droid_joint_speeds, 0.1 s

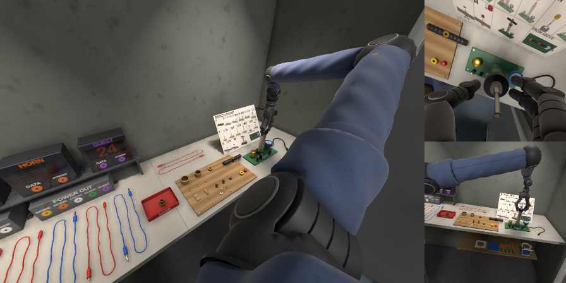R joints 37 117 -59 84 -72 22 161, 283 -1028 200, 0 -1 -100, -5 -100 0, 60, tips 0 -42 176, 15 41 178, -15 40 178. Torso joints 656. Base. Head -57 33. Camera 99 -86 701, 45 -70 -55, -84 -54 0

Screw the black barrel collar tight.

[-0.18, 0.12, -0.05, 0.10, 0.32, 0.10, -1.59, 0.60, 0.000, 0.000, 0.000, 0.000, 0.000, 0.000, 0.000, 0.000, 0.000, 0.000, 0.000, 0.000, 0.00, 0.00, 0.00]
